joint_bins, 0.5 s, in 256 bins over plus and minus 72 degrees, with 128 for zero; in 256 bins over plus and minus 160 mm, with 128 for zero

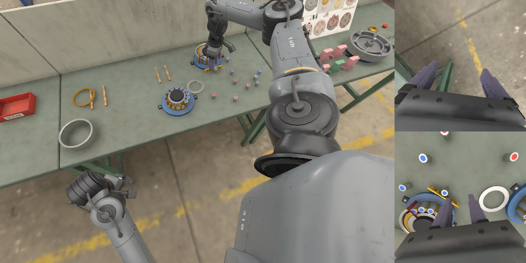R joints 61 86 -78 56 -75 8 67, 299 -764 93, 0 0 -100, 12 99 0, 36. L joints 22 -10 -36 91 12 -115 26, 462 -35 85, 0 0 -100, 0 100 0, 94. Torso joints 446. Base. Head -73 64. Camera 178 -59 738, 12 -42 -90, -96 -29 0

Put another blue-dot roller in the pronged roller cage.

136 114 107 94 134 143 111 99 128 128 128 128 128 128 128 255 129 128 128 128 128 128
